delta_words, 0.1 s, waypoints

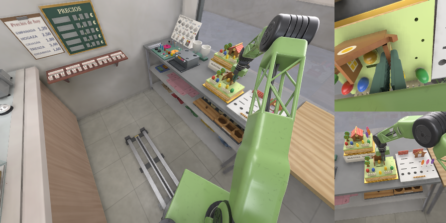R 570 685 863, 0 100 0, 58 0 -82, 5. Camera 761, 0 79 62, 100 0 0

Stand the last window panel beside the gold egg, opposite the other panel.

R down 2 ccw 1 close 2
